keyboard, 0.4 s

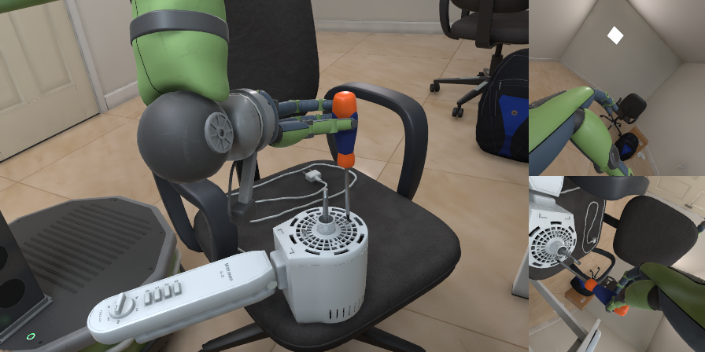R 84 221 493, 92 15 36, -39 23 89, 21, tips 25 49 145, 22 87 145, 5 82 147. L -295 -27 1281, 96 27 -11, -15 12 -98, 118, tips 15 27 141, 23 -110 144, 6 -110 144. Camera 987, -5 52 86, 100 10 0

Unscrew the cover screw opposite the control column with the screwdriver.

R> d2 r5 w1 e3 x15
